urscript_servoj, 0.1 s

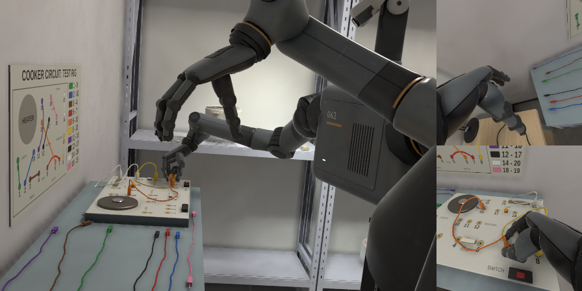R joints -19 57 43 71 90 -79 -6, 329 -693 64, 10 56 -82, 89 -42 -18, 6, tips 17 30 124, 25 63 125, 6 44 75, -13 40 67. L joints 63 71 -31 124 71 -97 60, 546 184 373, 0 0 -100, -100 0 0, 96, tips 17 13 122, 29 -106 123, 6 -107 125, -18 -107 121. Torso joints 690. Base. Camera 769 811 468, -37 -91 -17, -93 36 8
servoj([-0.3360, 0.9926, 0.7529, 1.2451, 1.5637, -1.3736, -0.1042]) # right
rq_move(238) # right
set_thumb([0.017, 0.030, 0.124]) # right
set_index([0.025, 0.063, 0.125]) # right
set_middle([0.006, 0.044, 0.075]) # right
set_ring([-0.013, 0.040, 0.067]) # right
servoj([1.1067, 1.2327, -0.5399, 2.1711, 1.2409, -1.6930, 1.0509]) # left
rq_move(0) # left
set_thumb([0.017, 0.013, 0.122]) # left
set_index([0.029, -0.106, 0.123]) # left
set_middle([0.006, -0.107, 0.125]) # left
set_ring([-0.018, -0.107, 0.121]) # left
set_torso([0.690])
set_base([0.000, 0.000, 0.0000])

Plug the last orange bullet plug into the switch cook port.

servoj([-0.1656, 1.0934, 0.6725, 0.9848, 1.6328, -1.5321, -0.3760]) # right
rq_move(237) # right
set_thumb([0.016, 0.031, 0.124]) # right
set_middle([0.006, 0.044, 0.074]) # right
servoj([1.1069, 1.2319, -0.5409, 2.1698, 1.2402, -1.6926, 1.0504]) # left
set_base([0.000, 0.000, -0.0001])
